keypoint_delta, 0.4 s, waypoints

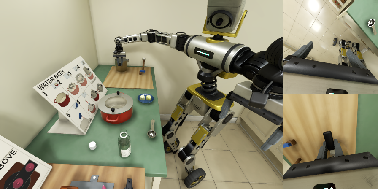R -187 432 1160, 0 100 0, -100 0 -2, 22. L 293 269 253, 0 100 0, -42 0 91, 110. Base. Camera 530, 2 55 84, 100 -3 0

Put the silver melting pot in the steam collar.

R500440500478500499522500501 L500500499 B500500500
